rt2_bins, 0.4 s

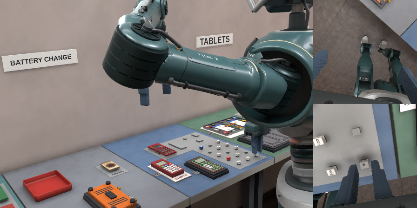R 181 -385 854, 0 0 -100, -44 -90 0, 21. L 327 202 1211, -1 -1 -100, 0 -100 1, 110. Base. Camera -45 920 1401, 45 -86 -26, -89 -45 -4

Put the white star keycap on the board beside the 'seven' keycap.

0 128 128 126 128 128 128 207 128 128 128 128 128 128 0 128 128 128
